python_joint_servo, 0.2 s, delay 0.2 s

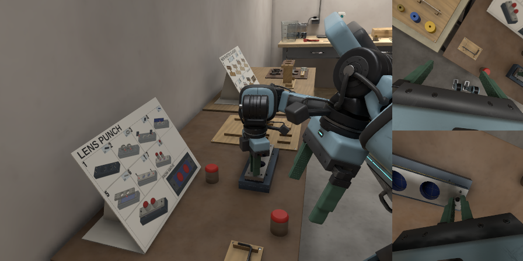R joints 132 34 -79 109 100 -102 -115, 472 -130 57, 0 0 -100, -19 98 0, 14. L joints 157 52 -74 111 107 -110 63, 449 255 246, 34 -1 -94, -1 -100 1, 110. Torso joints 285. Base. Camera 606 680 556, 5 -91 -40, -100 -2 -7
right.servo_j([2.296, 0.592, -1.373, 1.897, 1.754, -1.787, -2.000])
right.gripper.move(0.014)
left.servo_j([2.736, 0.913, -1.298, 1.938, 1.869, -1.918, 1.095])
left.gripper.move(0.110)
torso.move(0.285)
base.move(0.000, 0.000, 0.000)

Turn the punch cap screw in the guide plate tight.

right.servo_j([2.322, 0.594, -1.419, 1.896, 1.766, -1.754, -1.451])
right.gripper.move(0.000)
left.servo_j([2.730, 0.916, -1.301, 1.943, 1.866, -1.913, 1.095])
torso.move(0.288)
